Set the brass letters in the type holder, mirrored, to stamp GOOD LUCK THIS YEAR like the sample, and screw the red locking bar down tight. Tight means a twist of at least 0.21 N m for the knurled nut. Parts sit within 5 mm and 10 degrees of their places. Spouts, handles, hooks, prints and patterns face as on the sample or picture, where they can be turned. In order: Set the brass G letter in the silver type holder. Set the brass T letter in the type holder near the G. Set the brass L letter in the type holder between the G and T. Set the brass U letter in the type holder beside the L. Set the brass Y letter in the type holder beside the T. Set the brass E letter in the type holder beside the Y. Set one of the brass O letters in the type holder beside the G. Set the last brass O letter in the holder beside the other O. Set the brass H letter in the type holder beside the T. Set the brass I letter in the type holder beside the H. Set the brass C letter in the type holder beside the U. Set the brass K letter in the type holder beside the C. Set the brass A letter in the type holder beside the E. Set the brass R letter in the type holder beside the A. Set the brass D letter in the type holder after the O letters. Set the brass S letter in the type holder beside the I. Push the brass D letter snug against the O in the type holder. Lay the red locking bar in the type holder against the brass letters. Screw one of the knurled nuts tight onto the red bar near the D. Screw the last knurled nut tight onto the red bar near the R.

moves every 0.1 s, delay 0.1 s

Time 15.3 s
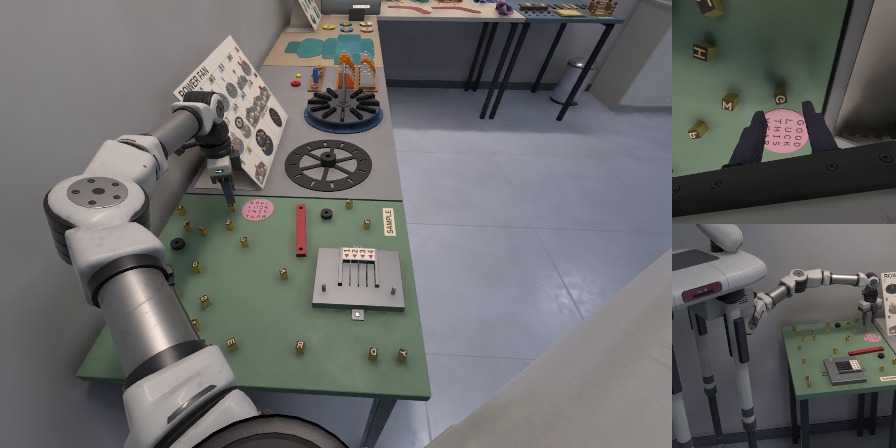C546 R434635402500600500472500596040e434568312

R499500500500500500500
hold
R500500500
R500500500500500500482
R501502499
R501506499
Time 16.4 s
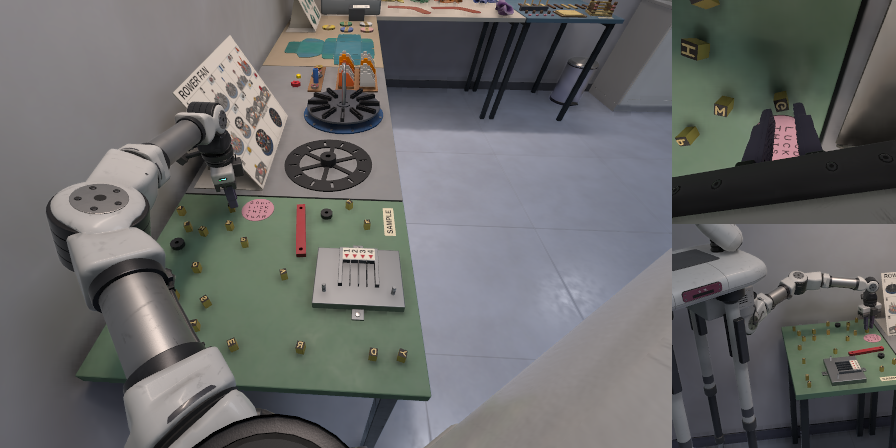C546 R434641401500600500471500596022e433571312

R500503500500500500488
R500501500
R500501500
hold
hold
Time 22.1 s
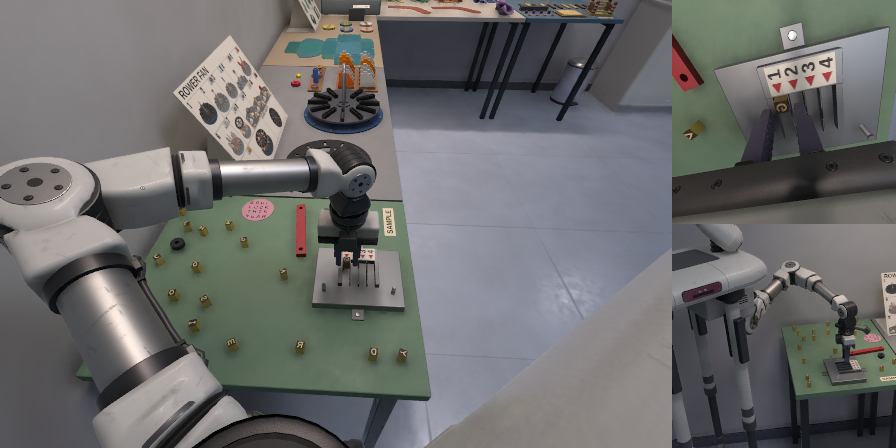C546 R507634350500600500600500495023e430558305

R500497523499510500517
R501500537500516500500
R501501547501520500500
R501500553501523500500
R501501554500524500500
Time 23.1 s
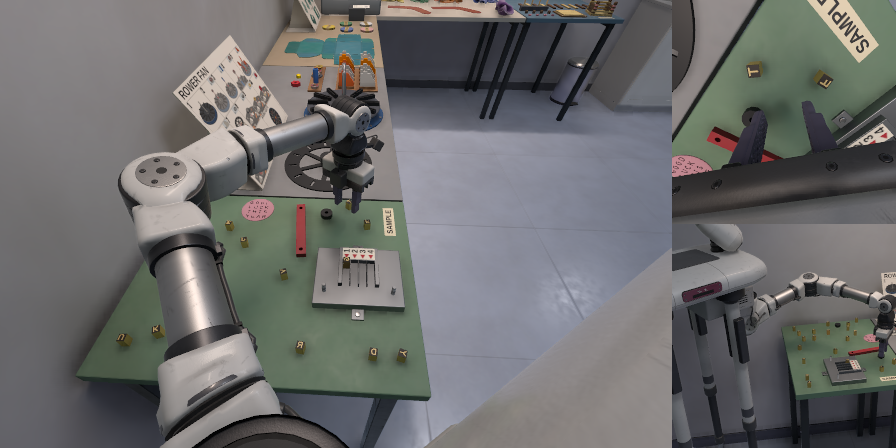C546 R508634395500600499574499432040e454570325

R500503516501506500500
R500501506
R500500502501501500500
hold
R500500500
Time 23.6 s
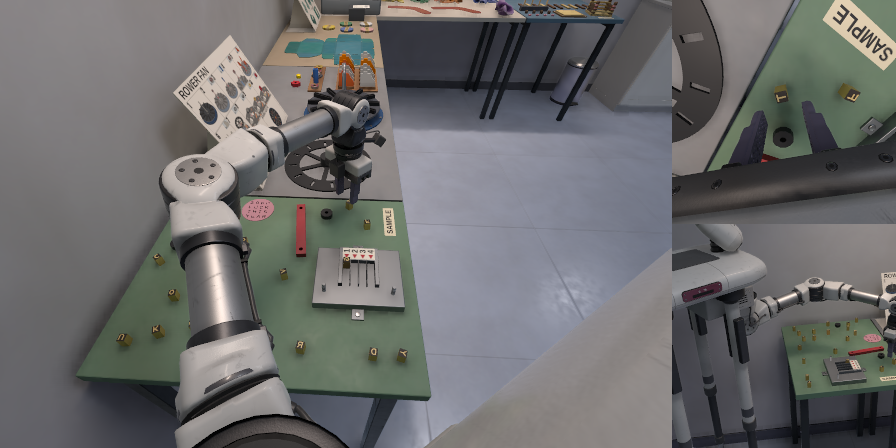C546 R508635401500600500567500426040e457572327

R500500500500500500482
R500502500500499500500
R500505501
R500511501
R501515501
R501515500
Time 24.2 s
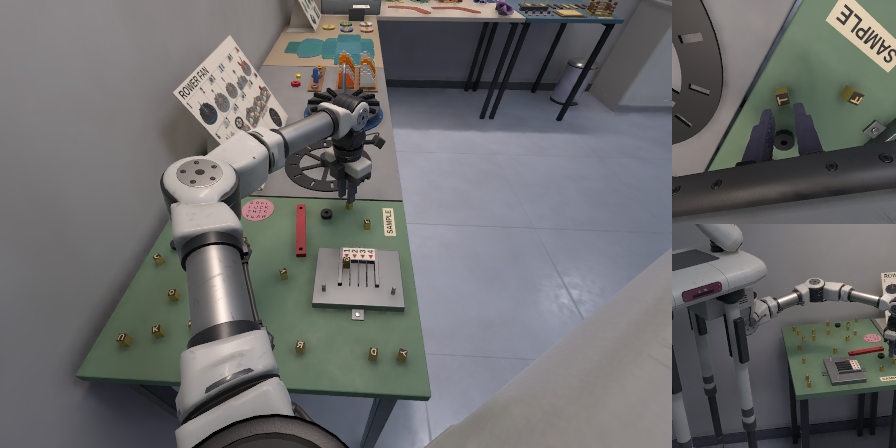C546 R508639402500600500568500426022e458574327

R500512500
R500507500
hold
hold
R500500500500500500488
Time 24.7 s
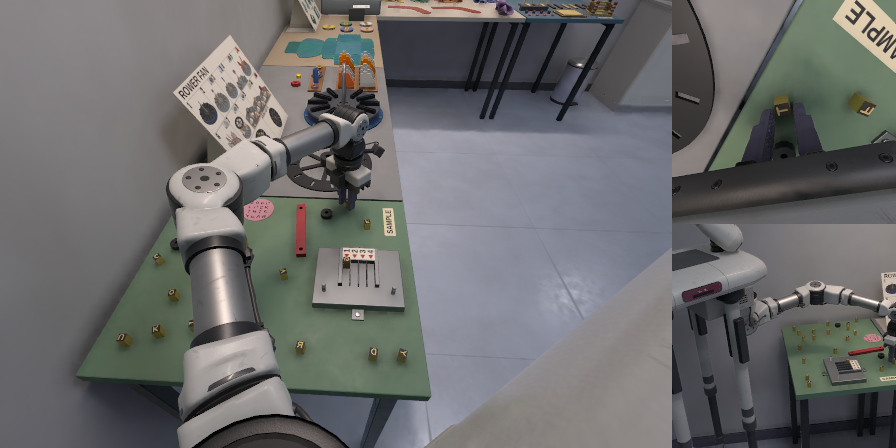C546 R508643402500600500568500426022e458575327

hold
R500501500
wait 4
R500500500500500500497
R500500500500500500497
R500500500500500500497
R500500500500500500497
R500500500500500500506
hold
hold
hold
R500495500
R500488500
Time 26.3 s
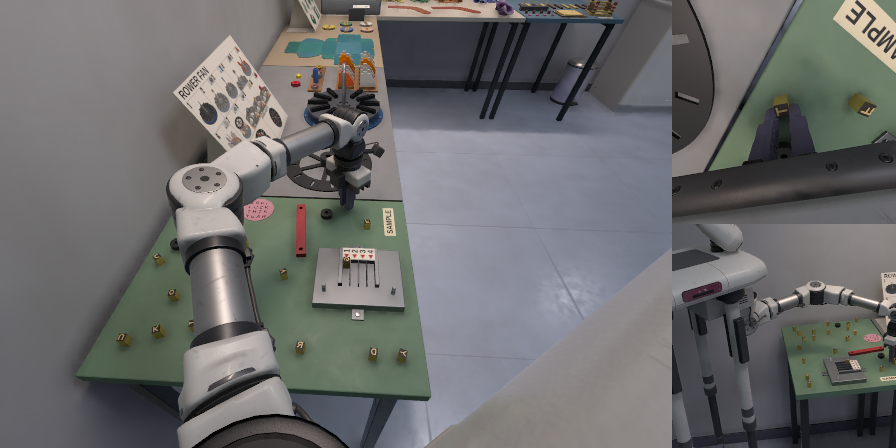C546 R508642402500600500568500426013e458575327

R500477498500499500500
R501469494500497500500
R502470482500492500500
R504479468500487500500
R506490454499481500500
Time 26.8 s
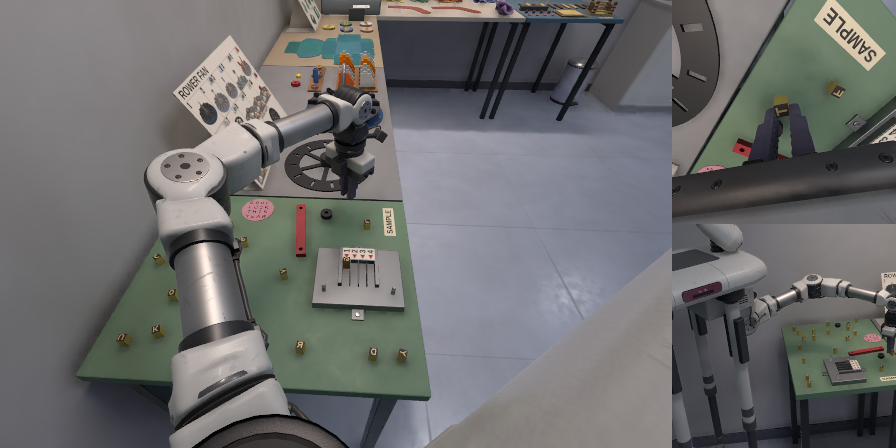C546 R509629394500600501576501435013e452567324

R508496445499477500500
R509500441499476500500
R508500440499475500500
R508501440499475500500
R508502443499477500500
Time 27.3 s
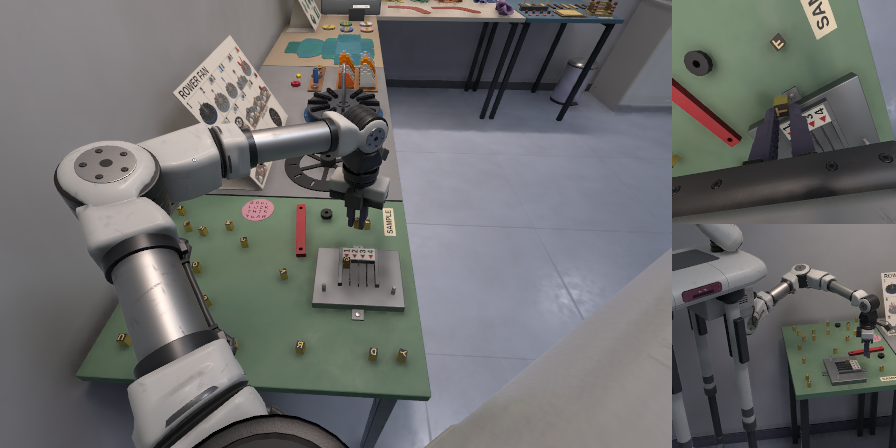C546 R513629363500600501596501474013e439558313

R507504455499481500500
R505505468499486500500
R503504483499493500500
R501502494
R500501499500499499500
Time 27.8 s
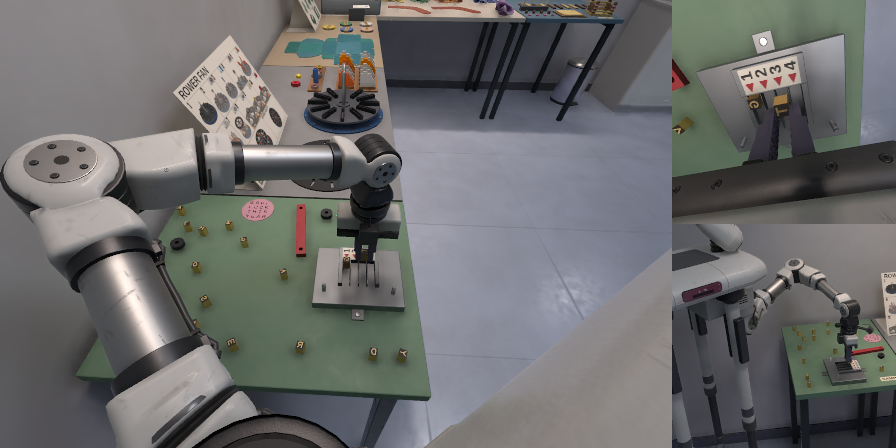C546 R516630348499600500600501494013e436555310

hold
hold
hold
R500502500
R500504500
R500508500
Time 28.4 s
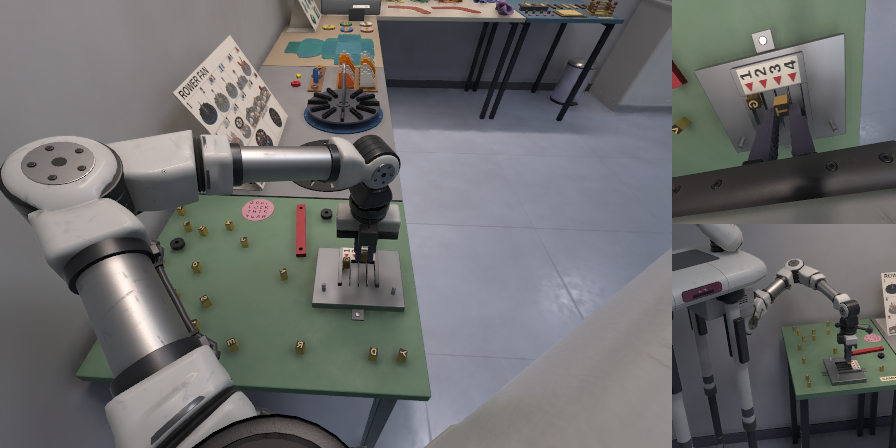C546 R516631348500600500600500495013e436555310

R500512500
R500513500
R500513500
R500509501
R500506501
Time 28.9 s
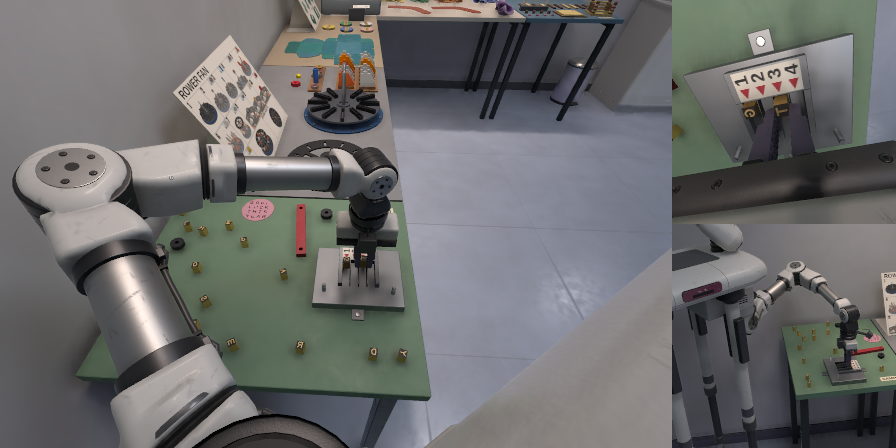C546 R516637349500600500600500495013e436558311

hold
R500501501500500500510
hold
hold
hold
hold
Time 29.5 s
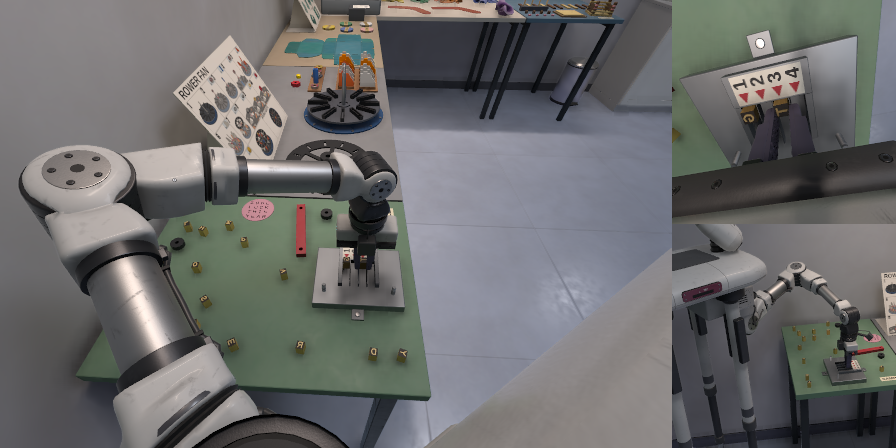C546 R515638349500600500600500495023e436559311

hold
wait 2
R500496500
R500492500
R500488500
R497486501500501501500
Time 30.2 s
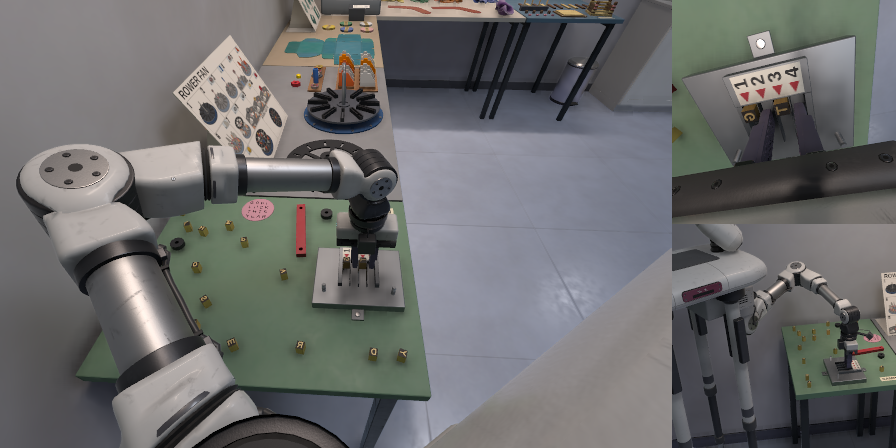C546 R516636349500600500600500495023e436557311

R488490505500504500500
R476496508500508500517
R461499512500512500500
R451500516500516500500
R445500519500518499500
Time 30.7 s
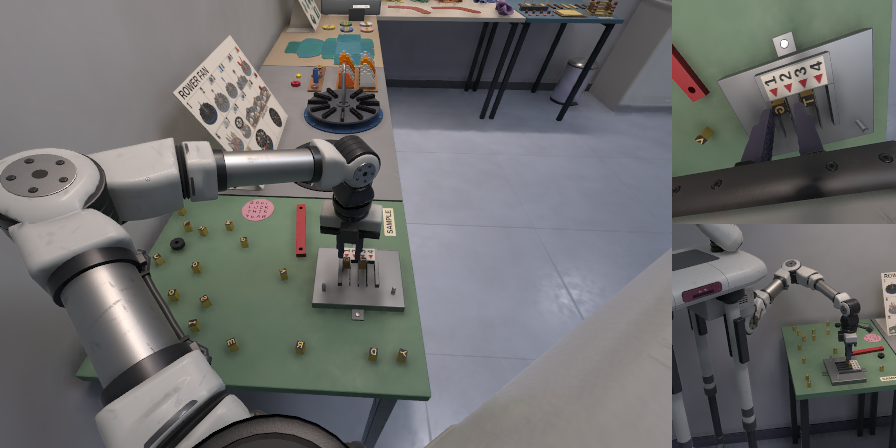C546 R503632353500600500598500481035e427558303

R443500519500519500500
R443500519500519500500
R443500519500519500500
R443501519500519500500
R443500519501519500500
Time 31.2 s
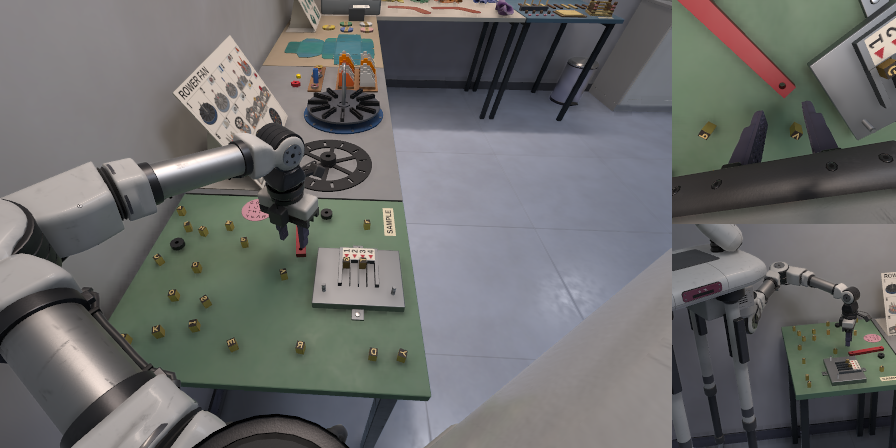C546 R471632364500600499585500448040e417563291

R443500520501519500500
R443500519500519500500
R443500519500519501500
R443501519501519501500
R443502519501519500500
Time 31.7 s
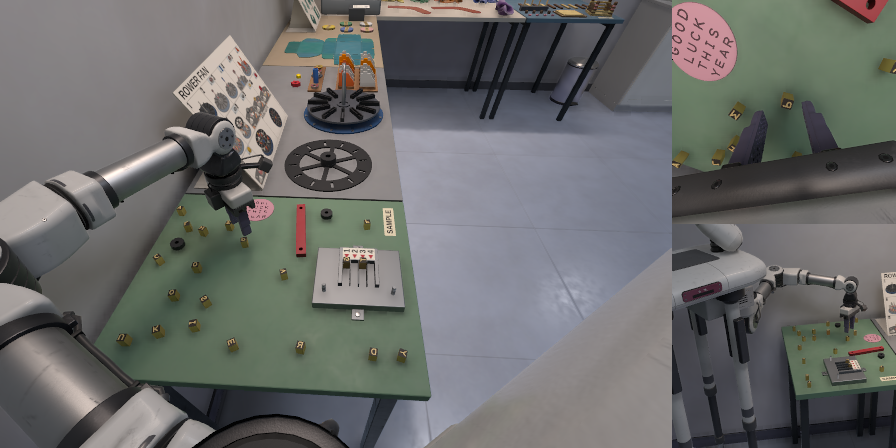C546 R440632374500600500562500422040e414568288

R444503519500518500500
R448505518500517501500
R456506516501515501500
R470505511501510501500
R485503506500506501500
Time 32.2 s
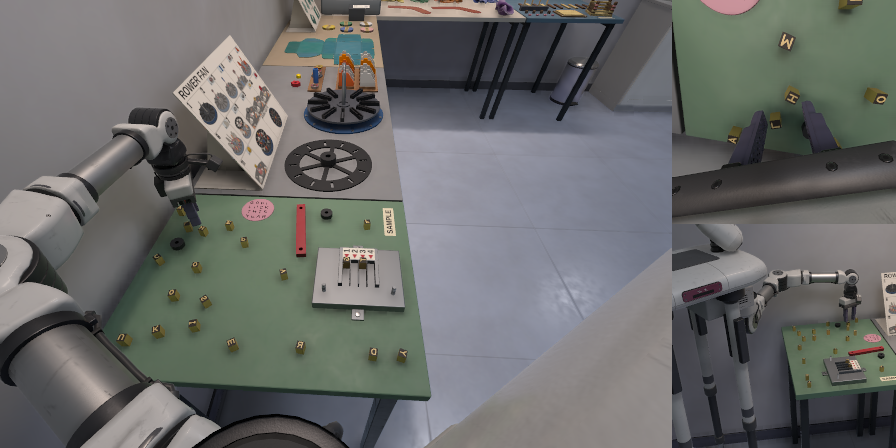C546 R413635383500600500536500407040e416573293

R495501503
R499500501
hold
hold
R500502500501500500482
R500505501
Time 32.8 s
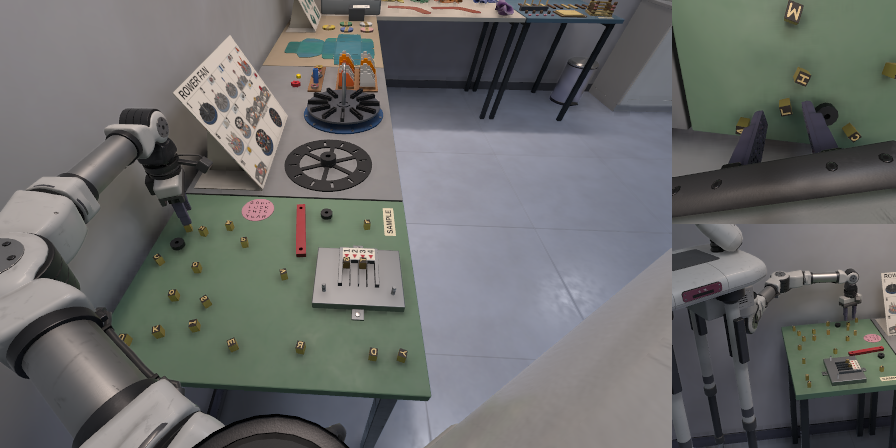C546 R410635384499600500533500406040e417573294

R500511500
R501515500
R501515500
R500512500
R500507500
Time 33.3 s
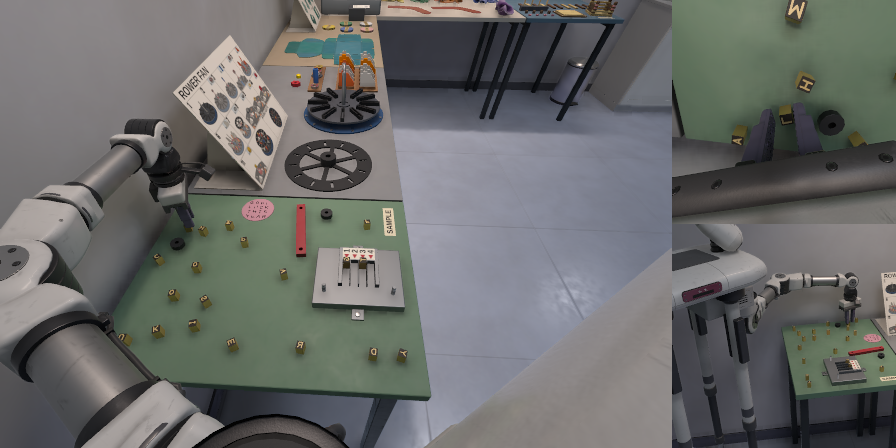C546 R411642384500600500533500405022e417577294

hold
R500500500
R500500500500500500488
hold
R500501500
hold
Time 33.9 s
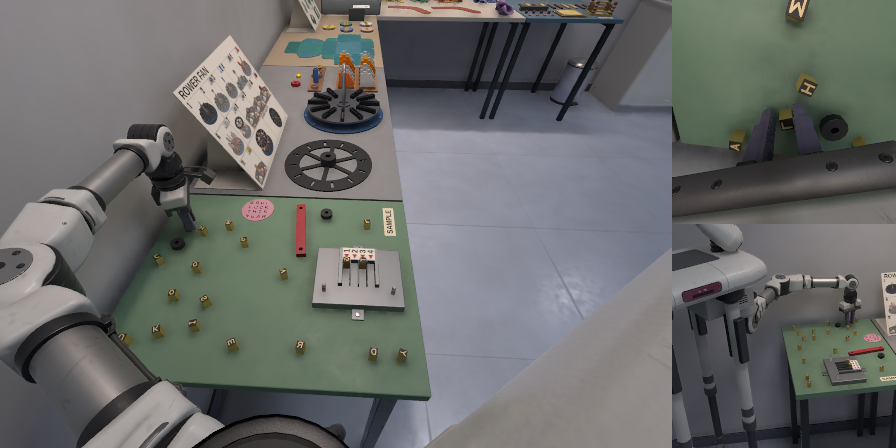C546 R410643384500600500533501406014e416577294

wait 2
R500496500500500500497
R500489500500500500497
R501476499500501500497
R505467498500503500506
R518470493499510499500
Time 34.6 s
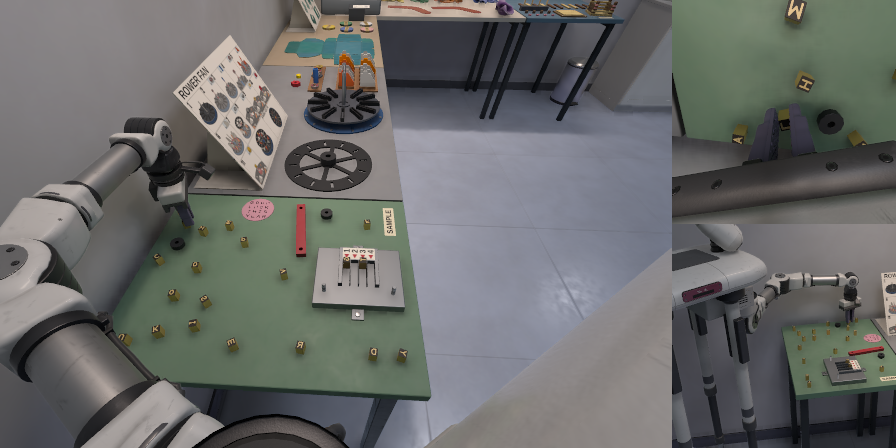C546 R411636384499600500532501405014e416572293

R531478489499517499500
R544489484500524500500
R553496481500529500500
R556500479499532499500
R557500479499532499500
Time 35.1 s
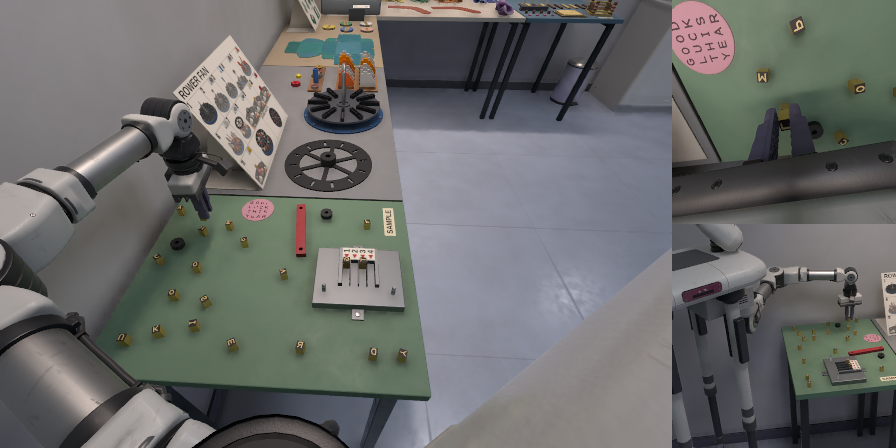C546 R432628376499600500491500400013e414568287

R557500479500532499500
R557500478500532499500
R557500479499532499500
R558500480499531499500
R557500479500531500500
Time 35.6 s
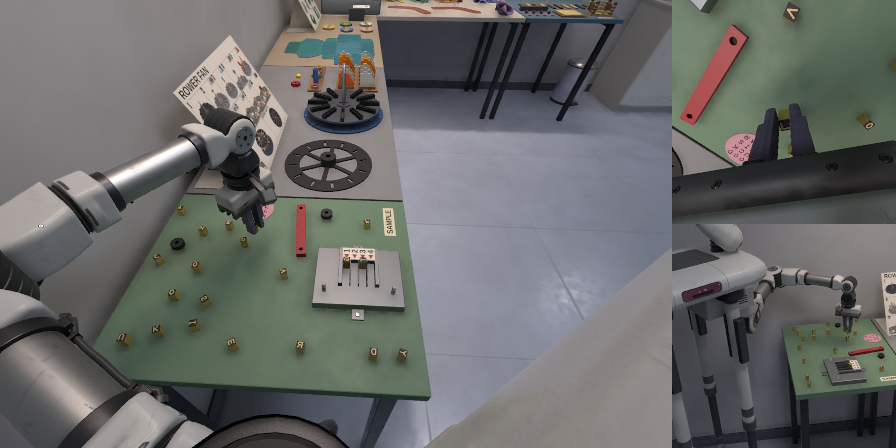C546 R463628365500600500436500423013e415567289

R557500479500532500500
R556500479500532499500
R556500480499531499500
R555501480499531499500
R553502480500530500500
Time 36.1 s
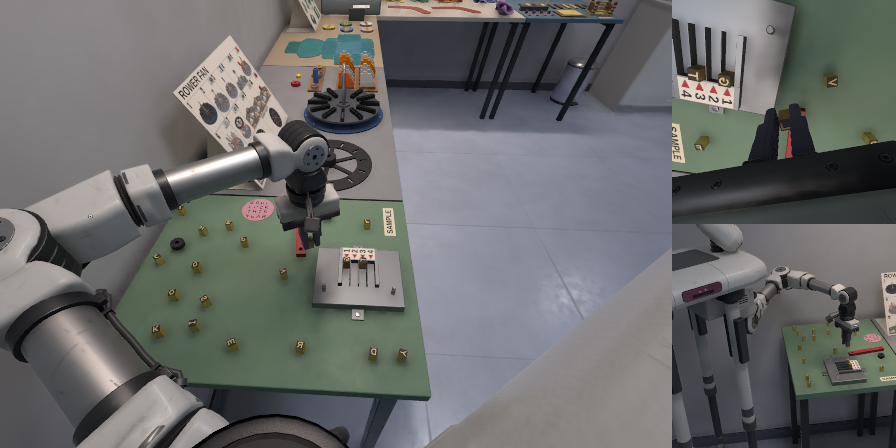C546 R494628353500600500404500472013e423567301

R543504484500524500500
R530505489500516499500
R516504494500509499500
hold
hold
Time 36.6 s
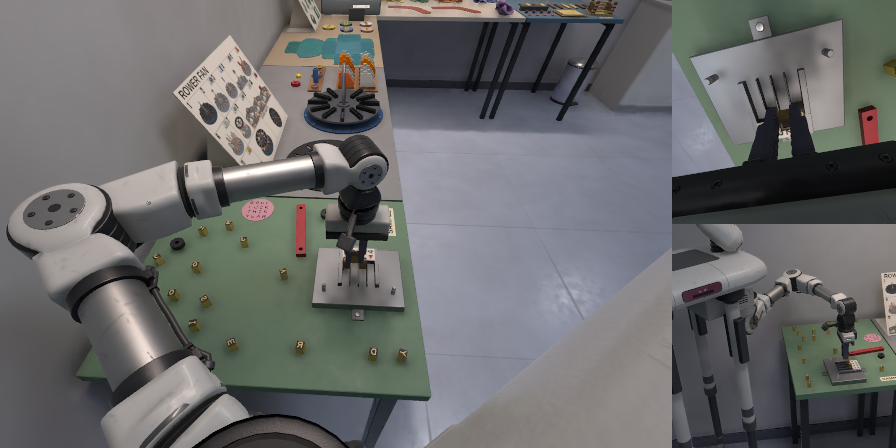C546 R511630347500600500400500506013e430568308

hold
hold
R500502500
R500505500
R500509500
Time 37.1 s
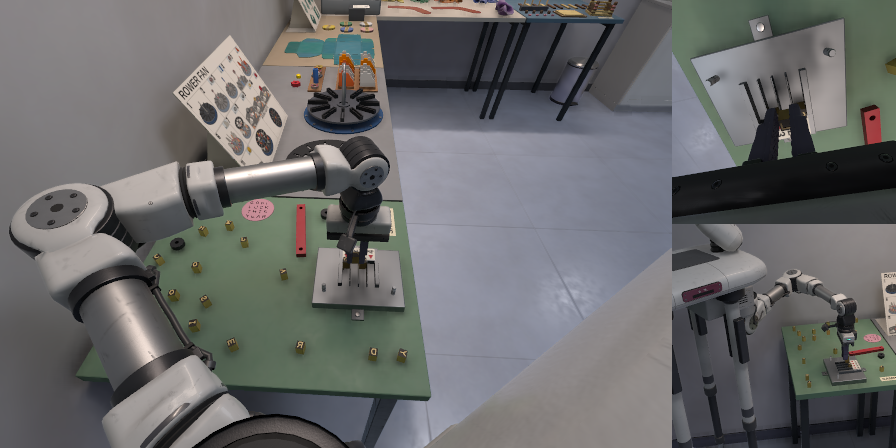C546 R511631347500600500400500505013e429569308

R500512500
R500513500
R500512500
R500510499
R500506500500500500510
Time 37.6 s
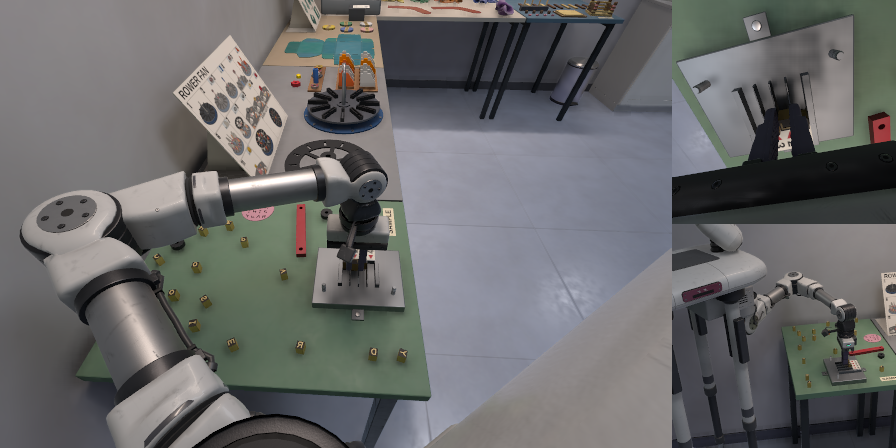C546 R511637347500600500400500505013e429572309

hold
hold
hold
hold
hold
